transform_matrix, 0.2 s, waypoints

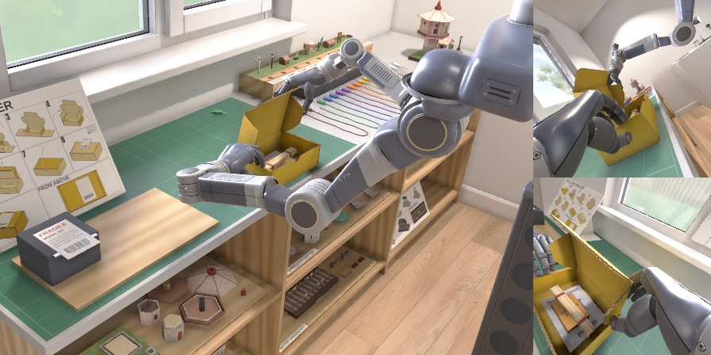R 625 -155 894, 1 39 -92, 87 45 20, 40, tips 15 20 124, 21 75 126, 4 75 125, -12 75 122, -27 77 109. L 559 67 823, 5 -74 -67, -4 67 -74, 19, tips 15 -32 125, 21 -65 126, 4 -67 126, -12 -63 121, -28 -65 109. Base. Camera -250 1116 1572, 51 -70 -50, -78 -62 6
right matrix: -0.491 0.871 0.013 0.625 0.803 0.447 0.395 -0.155 0.338 0.205 -0.919 0.894; gripper: 0.040; thumb: 0.015 0.020 0.124; index: 0.021 0.075 0.126; middle: 0.004 0.075 0.125; ring: -0.012 0.075 0.122; little: -0.027 0.077 0.109
left matrix: -0.998 -0.043 0.052 0.559 -0.067 0.668 -0.741 0.067 -0.003 -0.743 -0.669 0.823; gripper: 0.019; thumb: 0.015 -0.032 0.125; index: 0.021 -0.065 0.126; middle: 0.004 -0.067 0.126; ring: -0.012 -0.063 0.121; little: -0.028 -0.065 0.109
base: 0.000 0.000 0.000

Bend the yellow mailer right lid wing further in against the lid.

right matrix: -0.611 0.768 0.191 0.607 0.724 0.446 0.526 -0.157 0.318 0.460 -0.829 0.879; gripper: 0.042; thumb: 0.015 0.018 0.124; index: 0.021 0.076 0.125; middle: 0.004 0.076 0.125; ring: -0.012 0.076 0.122; little: -0.027 0.078 0.109
left matrix: -0.998 -0.050 0.045 0.559 -0.067 0.678 -0.732 0.067 0.006 -0.733 -0.680 0.815; gripper: 0.003; thumb: 0.015 -0.031 0.125; index: 0.021 -0.059 0.125; middle: 0.004 -0.056 0.123; ring: -0.013 -0.063 0.121; little: -0.028 -0.066 0.109
